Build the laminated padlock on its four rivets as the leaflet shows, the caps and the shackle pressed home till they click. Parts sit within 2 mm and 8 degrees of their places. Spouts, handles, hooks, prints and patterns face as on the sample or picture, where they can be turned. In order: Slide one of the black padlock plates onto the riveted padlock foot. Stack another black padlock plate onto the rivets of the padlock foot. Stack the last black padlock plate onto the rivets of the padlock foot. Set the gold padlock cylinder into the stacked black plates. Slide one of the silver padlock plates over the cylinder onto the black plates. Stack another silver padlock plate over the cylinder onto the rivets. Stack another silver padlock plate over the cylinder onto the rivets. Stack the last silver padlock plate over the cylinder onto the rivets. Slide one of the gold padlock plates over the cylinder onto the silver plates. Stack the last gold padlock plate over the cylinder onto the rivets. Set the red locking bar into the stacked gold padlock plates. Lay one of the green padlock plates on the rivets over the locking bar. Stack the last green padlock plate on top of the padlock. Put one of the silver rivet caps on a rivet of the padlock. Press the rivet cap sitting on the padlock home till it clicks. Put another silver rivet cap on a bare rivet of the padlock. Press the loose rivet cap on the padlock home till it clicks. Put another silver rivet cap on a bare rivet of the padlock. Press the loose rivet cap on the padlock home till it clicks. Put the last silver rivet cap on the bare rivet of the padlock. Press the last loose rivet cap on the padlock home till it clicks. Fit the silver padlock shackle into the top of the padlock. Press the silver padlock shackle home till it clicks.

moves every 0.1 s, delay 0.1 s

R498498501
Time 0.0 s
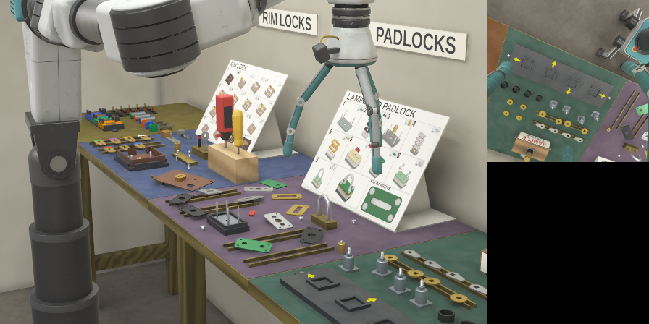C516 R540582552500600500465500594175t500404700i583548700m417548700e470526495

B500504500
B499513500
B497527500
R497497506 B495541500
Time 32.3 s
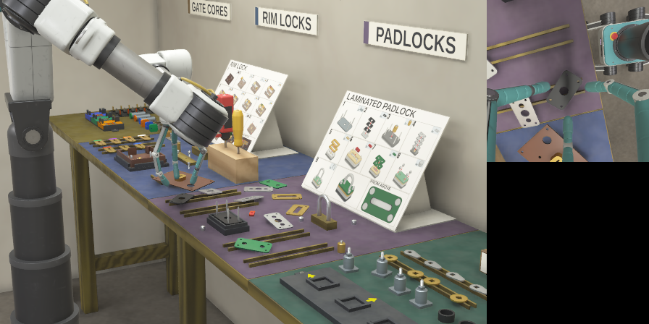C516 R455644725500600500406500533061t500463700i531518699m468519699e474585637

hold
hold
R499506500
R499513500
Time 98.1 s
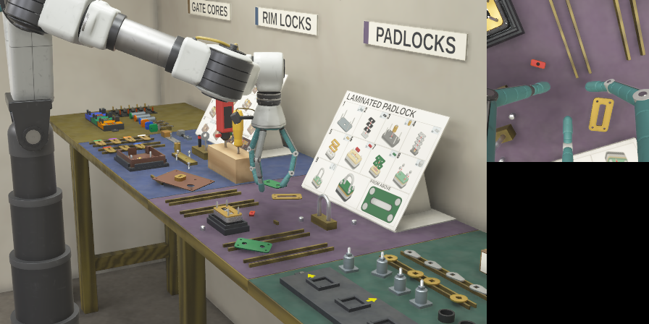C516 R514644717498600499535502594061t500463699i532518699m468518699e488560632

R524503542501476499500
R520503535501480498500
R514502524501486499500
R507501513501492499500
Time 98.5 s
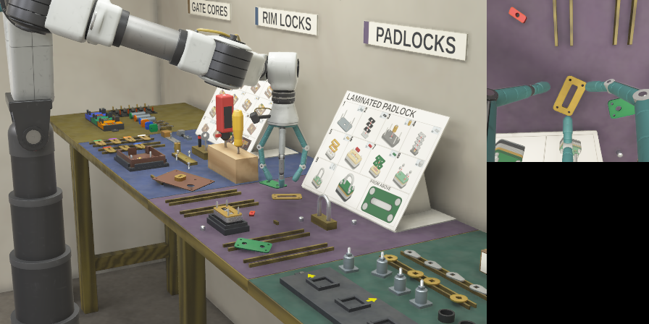C516 R525646734499600499503501600061t500463699i532518699m468518699e487557653

hold
R499498501
hold
hold
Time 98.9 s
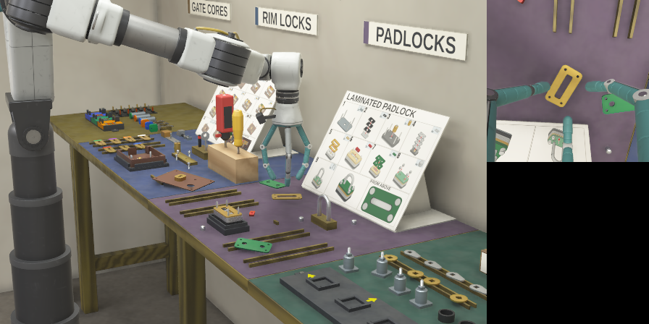C516 R526647736499600500498500600061t500463699i532518699m468518699e487557654

hold
R499506501
R499513501
R499520501
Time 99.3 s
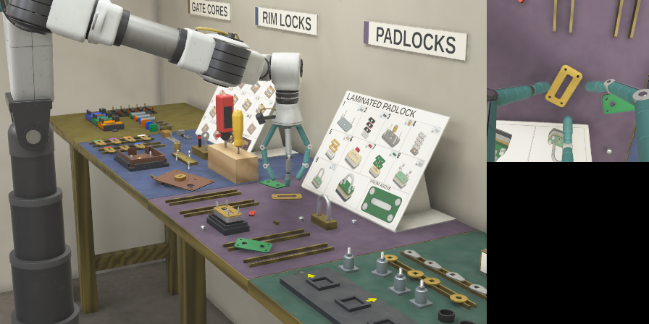C516 R526648736500600500498500600061t500463699i532518699m468518699e487557654

R499522500
R499520500
R498515500
R498508501
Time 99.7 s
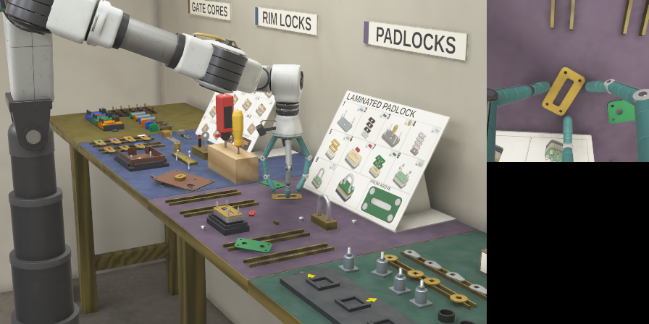C516 R526655736499600500498500600061t500463699i532518699m468518699e485561656

R499503501
hold
Rt500502501i498499501m502500501
Rt500508501i493496501m507497501
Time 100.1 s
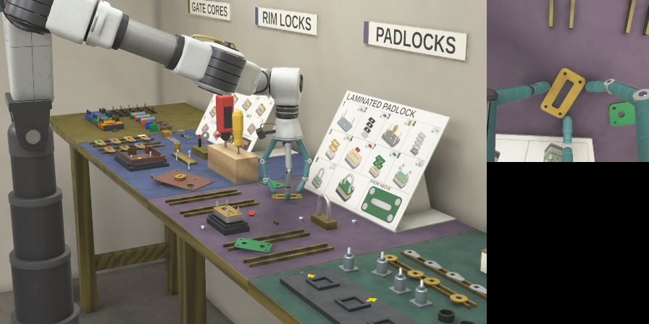C516 R526656736500600500498500600061t500463699i532518699m468518699e484562657

Rt500512500i490494500m510495500
Rt500504499i496498499m504498499
Rt500505498i494496498m505496498
Rt500507499i491494498m508494498
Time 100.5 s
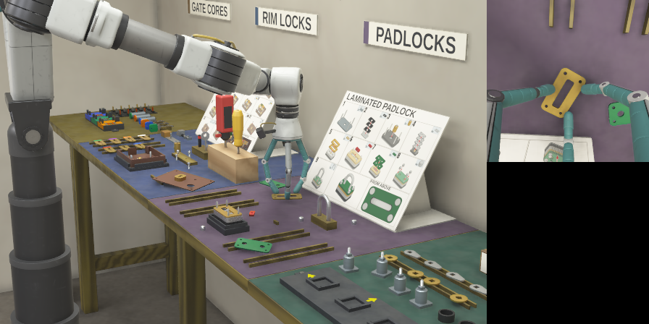C516 R526656736500600500498500600045t500471699i525515699m475515699e484562657

Rt500507499
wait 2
R498502499
hold
R499501499
R499498499
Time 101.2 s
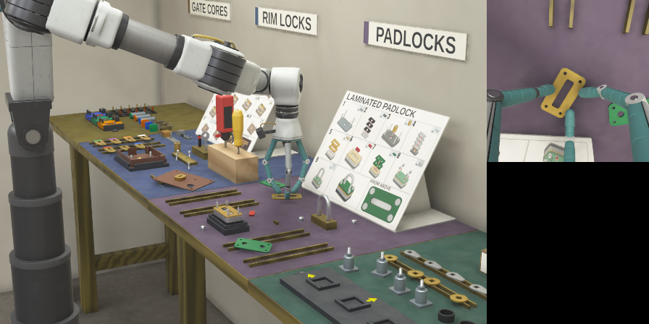C516 R526656736500600500498500600039t500471699i519515699m481515698e484562657

R499495500
R498491499
R497484499500501499500
R495479495500503499500
R489479484500510500500e509491475
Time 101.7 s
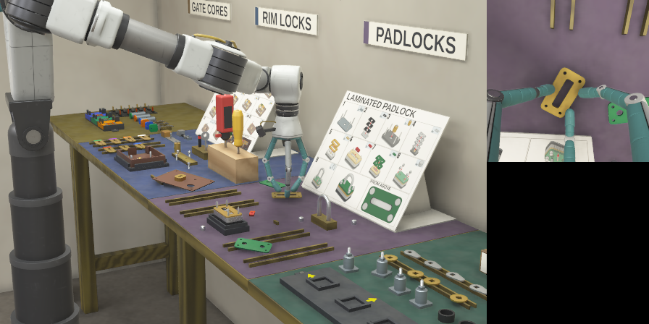C516 R526654736500600500498500600038t500471699i518514699m481514698e485561655

R483483471500517500500
R475486459500524501500
R470487451500528500500
R467487448500530501500
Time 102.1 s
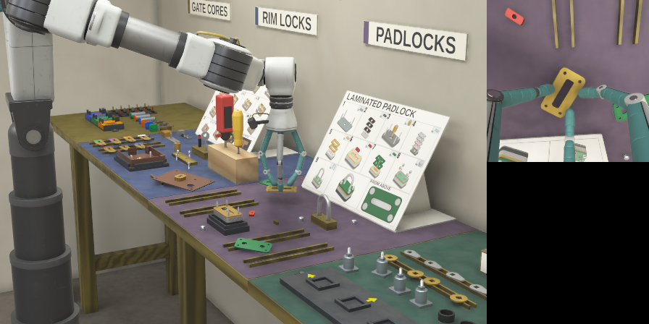C516 R521648728501600500515500599038t500471699i518514699m481514698e488559643

R467488446499531500500
R467488447499531501500
R467488446499532501500
R467488447500532501500e487498442
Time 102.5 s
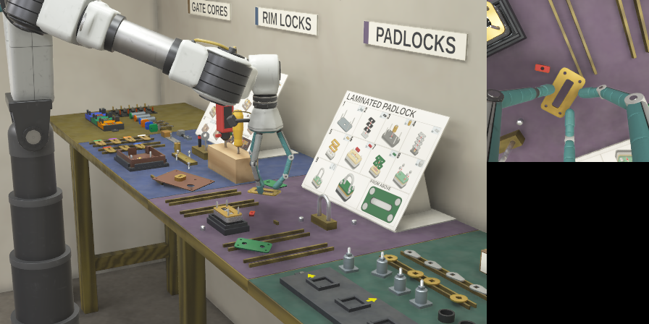C516 R510644709501600500550500587038t500471699i518514699m481514698e486561621

R467488447500531500500
R469489451499529500500
R472490457499526501500
R479494467499520501500
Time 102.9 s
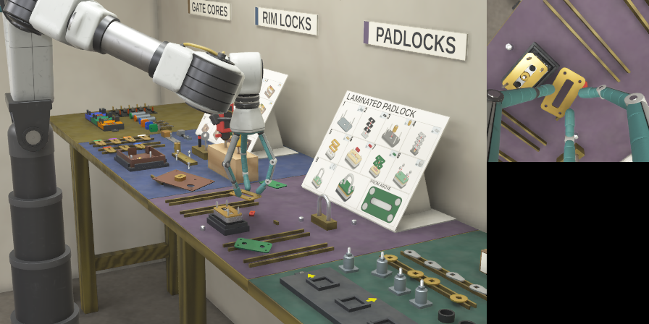C516 R498640689501600500580499560038t500471699i518514699m481514698e480560598

R485498477500515501500
R491500487
R495500495
R498499499499501500500
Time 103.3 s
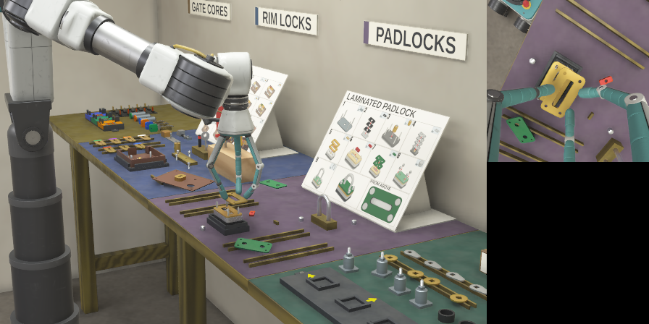C516 R493640681500600500589500546038t500471699i518514699m481514698e477560591

hold
hold
R496499499
R493500497
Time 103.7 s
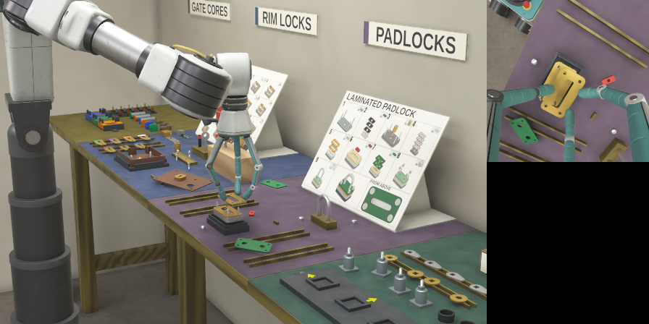C516 R493640681500600500589500545038t500471699i518514699m481514698e477560591

R491500496500500501500
R492501497
R495502498
R497504500
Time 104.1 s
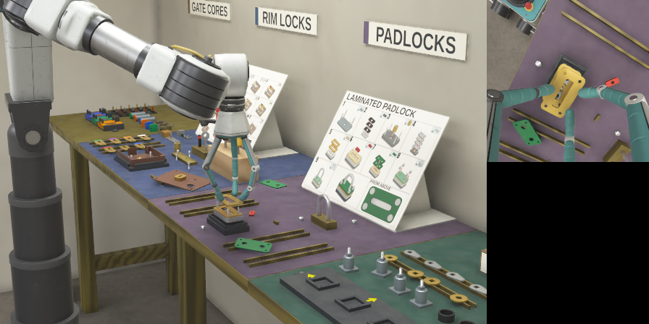C516 R491640679499600500589501545038t500471699i518514699m481514698e476560590

R498506500
R498506501
R498507501
R499507501
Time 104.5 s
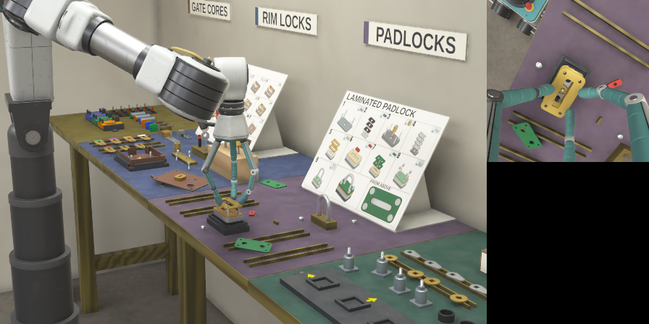C516 R491642679499600500589501545038t500471699i518514699m481514698e475561590

R499508500
R499507500
hold
R499501501
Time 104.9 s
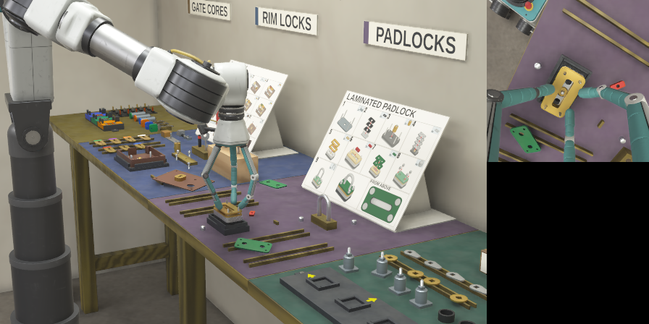C516 R491645679499600499589501545038t500471699i518514699m481514698e475562590

hold
hold
Rt500506499i500496499m501496499
Rt500501500i505499500m495499500
Rt500494500i512503501m489503501
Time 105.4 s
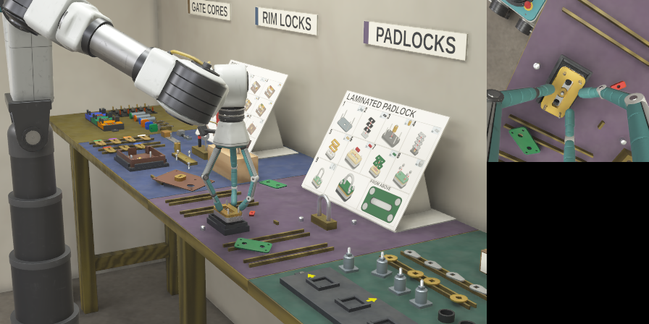C516 R491646679499600500589501545038t500471699i518514698m481514698e475563590

Rt500492500i513504501m487504501
Ri509504501m491504501
Rm496502500
Ri501501500m499501500
